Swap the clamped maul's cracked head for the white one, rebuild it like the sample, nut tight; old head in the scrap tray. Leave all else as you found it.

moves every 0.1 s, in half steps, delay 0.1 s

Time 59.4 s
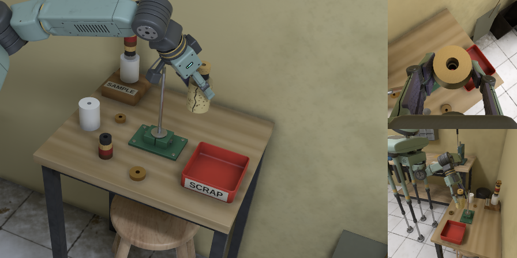C539 R522667490548582530553500415055e409642496

R531550472500506500500
R530548474501506498500e527530505
R529550476501506498500e527532505
R528554477500506500500e524526503
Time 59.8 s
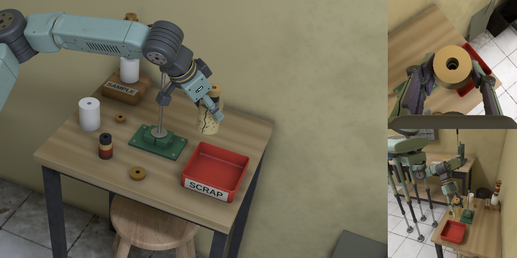C539 R529679484550582529549500413055e416648497

R525552478500506500500
R522556480500506500500
R519558484
R512562488500502500500
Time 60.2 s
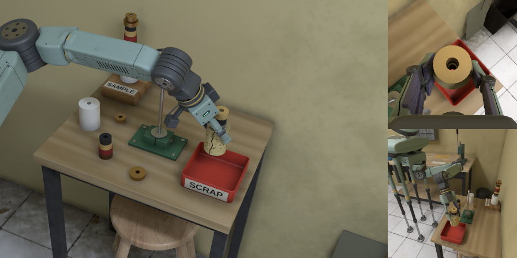C539 R535692480551582527546501411055e420653497

R507560493500502500500
R502562497
R500560500
R497546501
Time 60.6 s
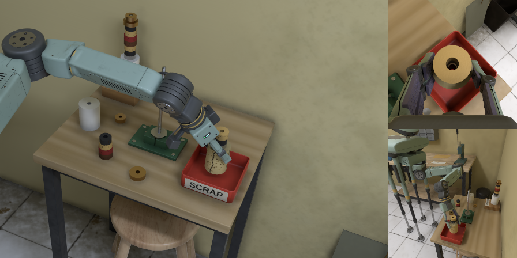C539 R536706480551582526545501411055e421659498

R498532499
R498518499e498522503
R500512500e502516501
Re500502500
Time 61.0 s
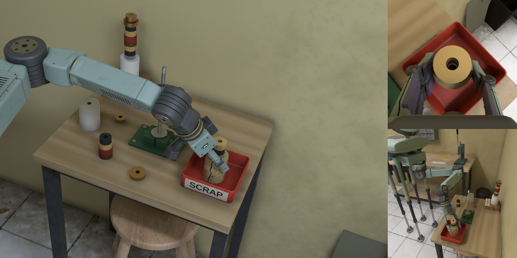C539 R536711480551582526545501411055e421663499

hold
hold
R498502499500500500511
hold
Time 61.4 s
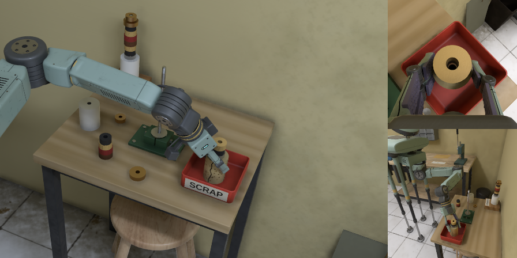C539 R536711480551582526545501411056e421663499

R500502500
hold
R500498500
R495490497
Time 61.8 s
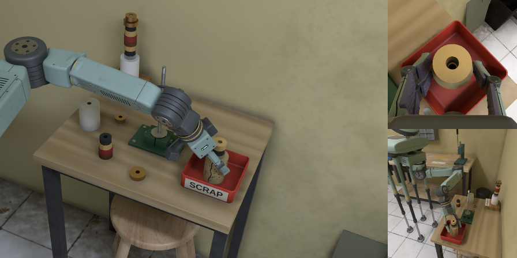C539 R536711479551582526545500411066e421663499

R487480494
R476464490
R465448485500500500510
R451442488500498500500
